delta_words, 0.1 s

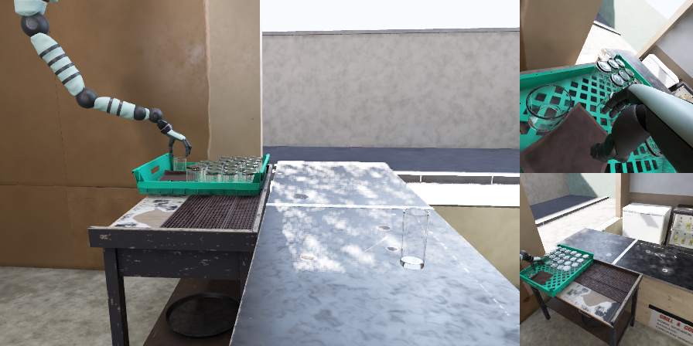R -430 369 2089, 0 100 0, 96 0 27, 58, tips 15 11 125, 24 83 126, 5 84 125, -14 84 122, -36 84 109. Base. Camera 479, 0 22 98, 100 0 0

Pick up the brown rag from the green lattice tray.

R down 22t500500500i500500500m500499500r500500500l500500500
